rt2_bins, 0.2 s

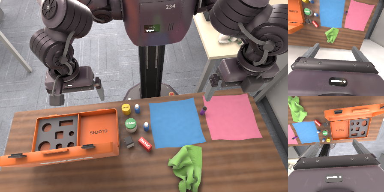R 460 -295 433, 0 0 -100, 0 -100 0, 110. L 533 115 495, 0 0 -100, 0 100 0, 110. Base. Camera 771 -135 939, -50 5 -86, 12 99 -2

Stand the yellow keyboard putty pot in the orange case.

0 130 128 127 128 128 128 0 130 128 127 128 128 128 0 128 128 128
